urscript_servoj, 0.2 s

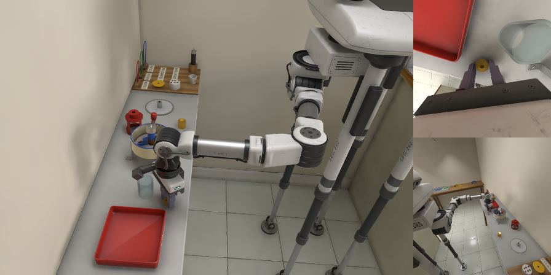R joints -79 94 93 89 86 87 -38, 704 320 18, 0 -1 -100, 48 -88 1, 30. Torso joints 576. Camera 684 981 801, -9 -77 -63, -100 6 7
servoj([-1.3774, 1.6346, 1.6233, 1.5454, 1.5004, 1.5175, -0.6684])
rq_move(184)
set_torso([0.576])

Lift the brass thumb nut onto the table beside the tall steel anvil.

rq_move(162)
